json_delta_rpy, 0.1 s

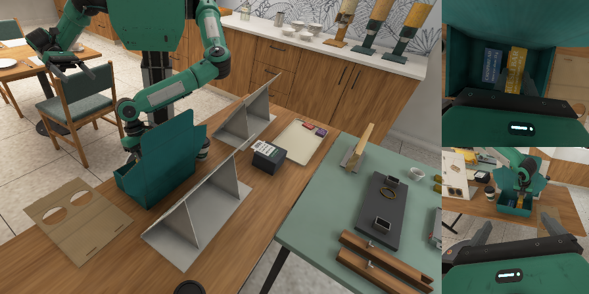R 406 -250 1111, 56 69 -45, 83 -50 26, 110. L 671 3 902, 25 24 -94, 70 -71 0, 33. Base. Camera 1345 119 1529, -76 17 -63, 15 99 8

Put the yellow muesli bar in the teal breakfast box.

{"left": {"position": {"x": 2.7, "y": 2.8, "z": -12.5}, "grip": 0.26}}
